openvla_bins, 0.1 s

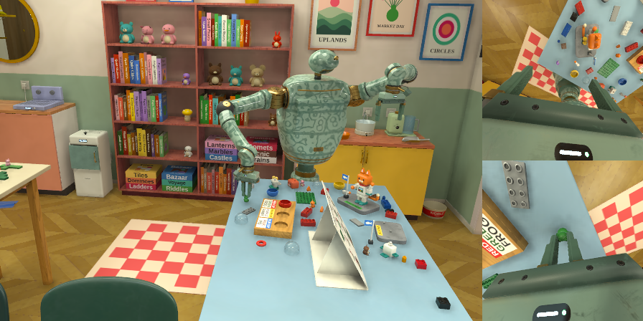R 26 165 1878, -3 94 33, -92 -16 37, 18. L 698 -201 1815, -2 95 33, -97 6 -23, 110. Base. Camera 1590, 2 -94 -33

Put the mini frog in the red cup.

128 126 127 129 125 127 28 128 128 128 128 128 128 255 128 128 128
